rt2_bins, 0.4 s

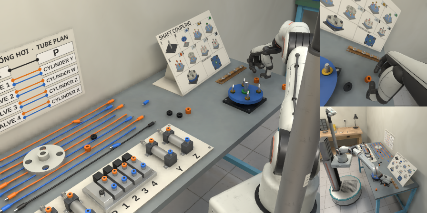R 700 -497 35, -1 2 -100, 100 -6 -1, 19, tips 24 38 154, 24 95 156, 9 61 105, -14 57 93, -31 56 85. Base. Camera -376 625 880, 73 -39 -56, -50 -87 -4

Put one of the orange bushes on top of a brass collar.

0 128 131 124 128 128 128 220 128 128 128 128 128 128 128 128 128 128 128 128 128 128 128 128 128 128
